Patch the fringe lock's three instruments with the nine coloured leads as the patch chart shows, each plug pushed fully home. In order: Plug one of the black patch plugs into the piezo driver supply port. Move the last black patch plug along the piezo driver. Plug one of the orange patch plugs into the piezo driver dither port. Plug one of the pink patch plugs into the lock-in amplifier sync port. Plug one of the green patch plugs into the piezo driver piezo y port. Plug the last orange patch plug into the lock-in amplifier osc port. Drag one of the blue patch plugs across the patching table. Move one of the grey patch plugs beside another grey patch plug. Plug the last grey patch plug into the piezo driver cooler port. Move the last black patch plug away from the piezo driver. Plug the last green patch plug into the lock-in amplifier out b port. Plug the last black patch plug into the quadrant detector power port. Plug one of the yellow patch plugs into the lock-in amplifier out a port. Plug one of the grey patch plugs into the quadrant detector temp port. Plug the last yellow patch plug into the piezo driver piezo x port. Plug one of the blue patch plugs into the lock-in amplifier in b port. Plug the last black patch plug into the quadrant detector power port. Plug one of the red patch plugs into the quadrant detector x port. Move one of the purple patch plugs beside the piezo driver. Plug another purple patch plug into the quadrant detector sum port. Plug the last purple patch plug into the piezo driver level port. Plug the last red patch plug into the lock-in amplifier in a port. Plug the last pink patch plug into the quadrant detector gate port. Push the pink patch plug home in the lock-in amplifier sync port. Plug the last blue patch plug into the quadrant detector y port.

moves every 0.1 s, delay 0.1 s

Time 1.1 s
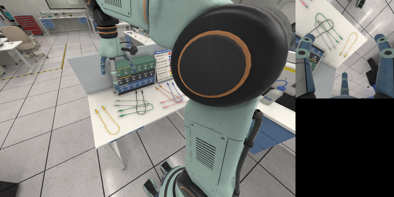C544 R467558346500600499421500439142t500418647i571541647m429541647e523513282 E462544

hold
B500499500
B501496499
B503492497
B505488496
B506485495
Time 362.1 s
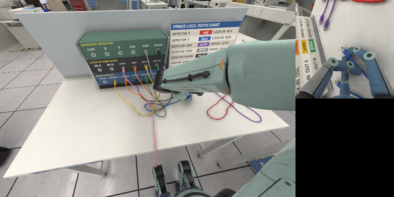C549 R557600345568564536443577471025t500529608i514509648m487509647e546511258 E491549

hold
R499509499
R499513499499499501500
R499513499i501500499m498500499
Ri502503498m497502498
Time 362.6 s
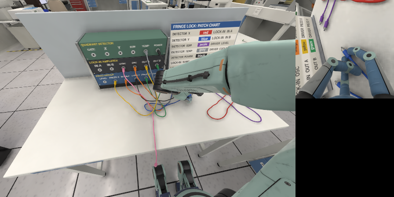C549 R557601345568564536443577470023t500529608i514506647m486506647e546511258 E491549

Ri503507499m496507499
Ri504515501m495514501
Ri505520504m494520504
Ri507521505m493521505
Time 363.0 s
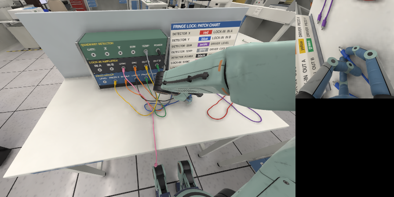C549 R557602345567565536443576470023t500529607i514503643m486503643e546511258 E491549

hold
hold
Ri494500502m506500502
Ri486497495m513496495
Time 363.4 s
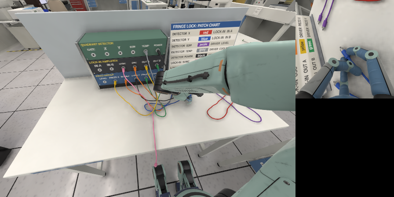C549 R557602345567564536443577470024t500529608i514505643m486505643e546511258 E491549

Ri486497495
Ri489500496m511500496
hold
Rm511500497
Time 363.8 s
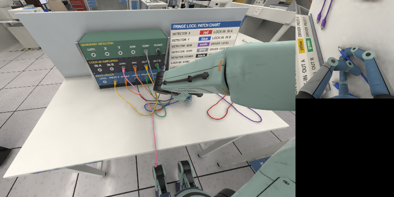C549 R557602344567565536442576469018t500528608i511501643m488501643e546511258 E491549

hold
hold
hold
hold
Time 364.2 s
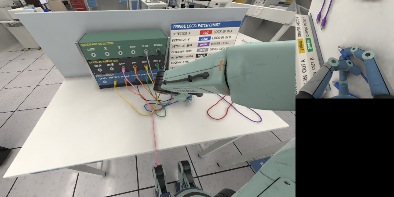C549 R556602344567565536442576469018t500528609i511501643m488501644e546511258 E491549

hold
hold
hold
hold
hold
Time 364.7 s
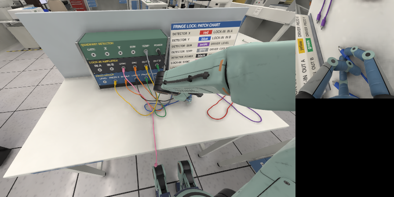C549 R556602344567565536442576469018t500528608i511501643m488501644e546511258 E491549

hold
hold
hold
hold
R501503500
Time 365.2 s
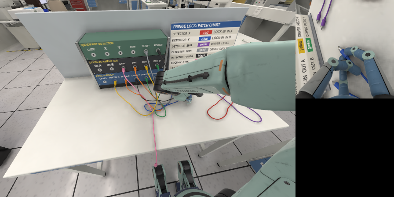C549 R556602344567565536442576469018t500528609i511501643m488501644e546511258 E491549

R501500500
R501497500
R500494499
R500490499500499499500
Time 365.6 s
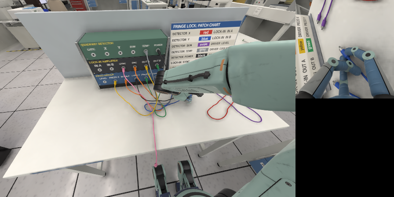C549 R557601344567565536442576469019t500529608i512502644m488502644e547511257 E491549

R499485497500498500500
R493477488499494501500
R486470476498489501500
R482473466497484502500
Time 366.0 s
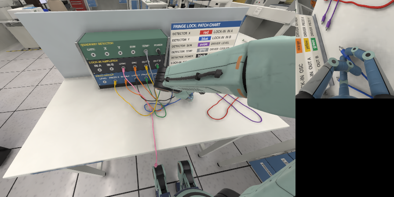C549 R554593340564566539444575465019t500529608i512502644m488502644e552508247 E491549

R479481460496481503500
R475485458495479503500
R473487460495478503500
R469487464495478503500
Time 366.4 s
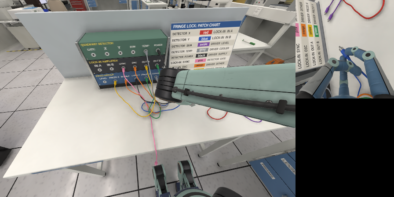C549 R544585324548570552455571446019t500529608i512502644m488502644e569508229 E491549

R466486468495478503500
R463485471496478503500
R460484472497477503500i489499495m512499495
R457484478498476503500i488498495m512498495
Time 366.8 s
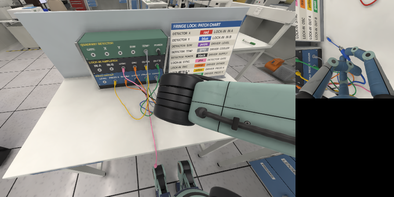C549 R528578311528576559472565430019t500529608i511502644m488502644e584512229 E491549

R455485488498478502500m513497495
R453486498500482501500i487497495
R453486505501484501500
R452487510501486501500i486497494
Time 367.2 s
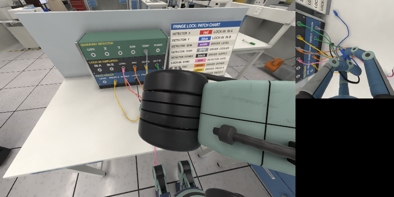C549 R508572308508577564492564424019t500529608i512502645m489501645e582512238 E491549

R454488513502488501500
R453489516503489501500
R454489517504489501500
R455491520504491501500
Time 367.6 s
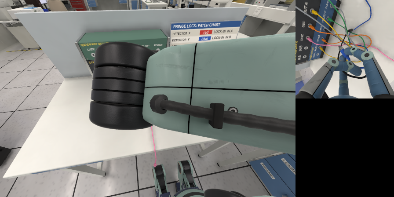C549 R488567314497575566506566425019t500529608i511501645m488501645e570509244 E491549

R456494523505493501500
R458498526506496501500
R459500529506498502500
R461503533506499502500
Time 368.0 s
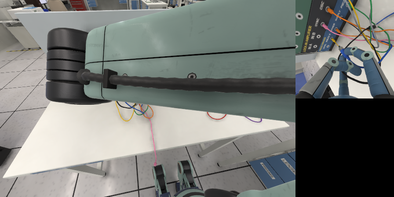C549 R467565326490570571511572431019t500529608i511501645m488501645e553509250 E491549

R465506535505500501500
R472511539504500501500
R480516541504499501500
R490516536
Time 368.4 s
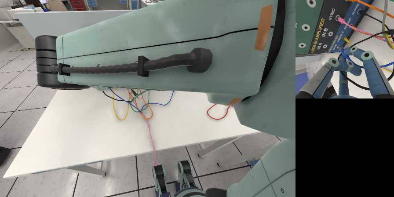C549 R455568340490566574511575435019t500529608i511501645m488501645e538512257 E491549

R496513528
R499508516
hold
hold
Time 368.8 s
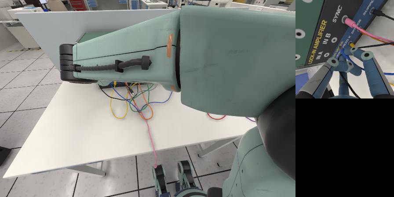C549 R453573349489565575511576436019t500529608i511501645m488501645e534513260 E491549

hold
hold
hold
hold
